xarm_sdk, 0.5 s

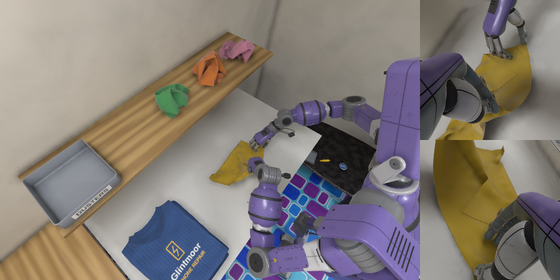R 495 -149 800, 0 0 -100, 47 88 0, 36, tips 15 21 125, 21 72 125, 4 73 126, -13 73 122. L 417 28 883, 0 0 -100, -77 64 0, 0, tips 12 -58 119, 20 -49 122, 2 -61 125, -13 -53 121. Base. Camera 288 509 1826, 36 -42 -83, -76 -65 0
right.set_servo_cartesian([494.7, -149.5, 799.6, 179.9, 0.0, 152.0])
right.set_gripper_position(320)
right.move_thumb(14.8, 21.2, 124.7)
right.move_index(21.1, 72.1, 125.3)
right.move_middle(3.6, 72.7, 125.6)
right.move_ring(-12.7, 72.5, 121.8)
left.set_servo_cartesian([416.8, 28.4, 882.7, 179.9, 0.1, -129.9])
left.set_gripper_position(0)
left.move_thumb(12.1, -57.6, 118.7)
left.move_index(20.4, -49.1, 122.3)
left.move_middle(2.2, -60.5, 125.3)
left.move_ring(-12.7, -53.0, 121.2)
base.move(0.0, 0.0, 0.0)

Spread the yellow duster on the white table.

right.set_servo_cartesian([494.8, -149.1, 790.4, 179.9, 0.0, 152.0])
right.set_gripper_position(321)
right.move_thumb(15.0, 21.3, 124.7)
right.move_index(21.2, 72.5, 125.4)
right.move_middle(2.9, 73.2, 125.9)
right.move_ring(-12.4, 72.7, 121.7)
left.set_gripper_position(4)
left.move_thumb(20.3, -83.3, 100.7)
left.move_index(19.5, -33.0, 113.0)
left.move_middle(4.3, -47.4, 119.3)
left.move_ring(-12.7, -53.5, 121.2)
base.move(0.1, 0.1, 0.0)
